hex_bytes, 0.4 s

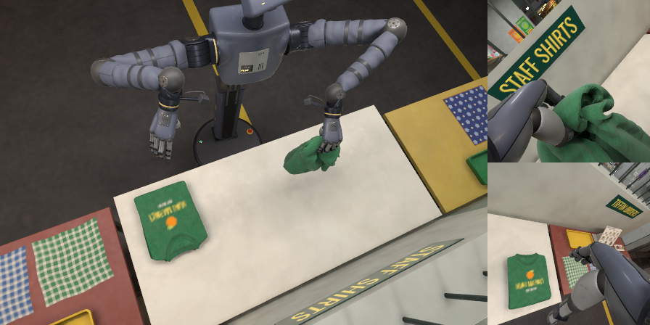R -137 947 424, 0 100 0, -25 0 -97, 96, tips 15 -12 123, 21 106 124, 4 106 125, -13 107 122, -28 104 102. L 429 1082 481, 1 97 -25, -2 25 97, 13, tips 16 -24 125, 23 -53 126, 7 -51 127, -13 -49 123, -28 -49 110. Base. Camera 1584, 10 93 35, 99 -11 0

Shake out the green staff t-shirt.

8008008008008008000008008008008008008008008008008008008008008008007FF8067FA800800800FFF800800800800800800800800800800800800800800800800800800
